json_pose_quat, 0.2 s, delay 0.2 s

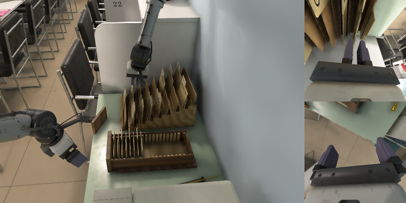R 275 11 197, 2 39 -92, 100 -5 0, 94. L 62 458 162, -31 6 -95, -62 -77 16, 14. Base. Camera 800 -163 780, -56 56 -61, 70 71 1
{"right": {"position": [0.275, 0.011, 0.197], "rotation": [0.138, -0.712, -0.674, -0.142], "gripper": 0.094}, "left": {"position": [0.062, 0.458, 0.162], "rotation": [0.027, 0.928, -0.338, -0.157], "gripper": 0.014}, "base": [0.000, 0.000, 0.000]}

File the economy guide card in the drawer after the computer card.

{"right": {"position": [0.276, 0.011, 0.197]}, "left": {"position": [0.022, 0.485, 0.150], "rotation": [0.031, 0.924, -0.338, -0.175]}}
